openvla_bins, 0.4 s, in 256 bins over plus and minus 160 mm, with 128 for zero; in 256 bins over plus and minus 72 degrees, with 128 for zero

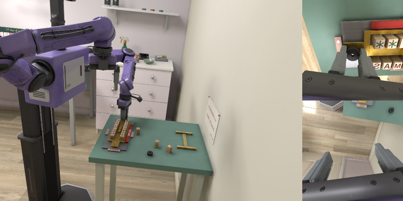R -188 -53 863, -10 92 38, 96 -2 29, 94. L -164 103 1377, -10 92 37, -27 34 -90, 28. Base. Camera 666, 10 -92 -38

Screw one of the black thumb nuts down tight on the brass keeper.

128 128 128 128 128 128 255 128 128 128 120 207 160 0 128 128 128
